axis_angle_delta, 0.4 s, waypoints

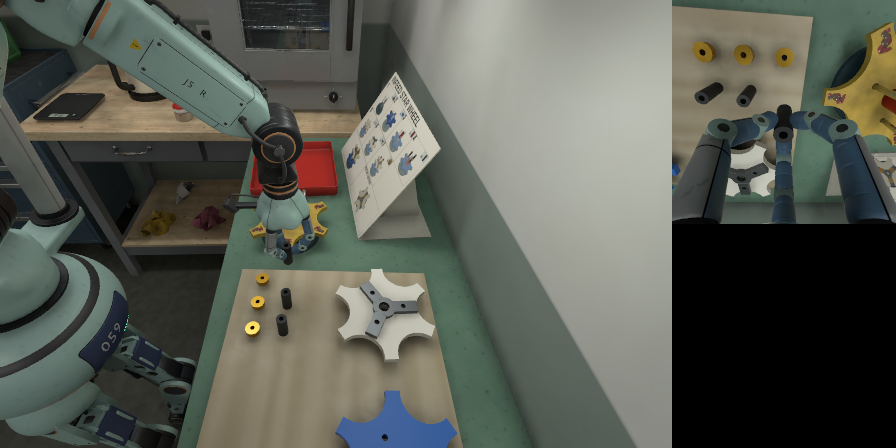R 454 104 122, -1 0 -100, 45 89 0, 15, tips 0 -16 146, 13 8 145, -13 7 146. Base. Camera 539 -347 631, 2 72 -70, 100 0 3

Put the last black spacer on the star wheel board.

position: 0.0 0.0 -6.6; rotation: -0.80 -0.60 -0.08 0.7; gripper: 0.0; thumb: 0.0 0.5 -0.2; index: -0.6 -0.4 -0.3; middle: 0.5 -0.4 -0.3
